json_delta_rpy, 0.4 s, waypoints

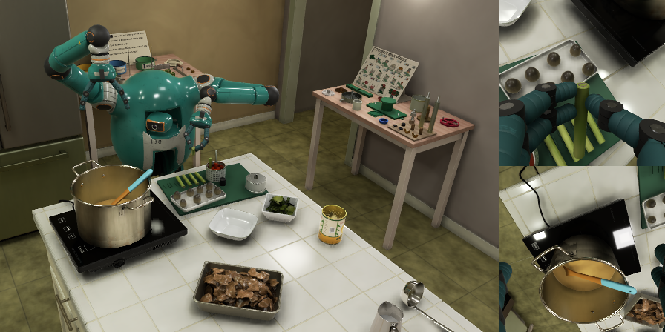R 442 -309 422, 11 -3 -99, 18 98 0, 126, tips 0 -75 146, 12 74 147, -12 74 147. L 418 30 185, 55 -48 -68, -52 -84 17, 6, tips 0 12 144, 12 -12 146, -12 -12 146. Base. Camera 2062 -615 1115, -76 42 -50, 45 89 6

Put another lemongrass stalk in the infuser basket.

{"right": {"position": {"x": 0.1, "y": 0.1, "z": -0.3}, "thumb": {"thumb_x": 0.0, "thumb_y": 0.1, "thumb_z": 0.0}, "index": {"index_x": 0.0, "index_y": -0.1, "index_z": 0.0}, "middle": {"middle_x": 0.0, "middle_y": -0.1, "middle_z": 0.0}}, "left": {"position": {"x": -3.2, "y": 43.0, "z": 19.4}, "rotation": {"roll": -11.6, "pitch": -19.2, "yaw": -12.0}, "grip": 0.00, "thumb": {"thumb_x": 0.0, "thumb_y": -11.1, "thumb_z": -5.2}, "index": {"index_x": 0.0, "index_y": 8.4, "index_z": -3.3}, "middle": {"middle_x": 0.0, "middle_y": 9.0, "middle_z": -3.7}}}
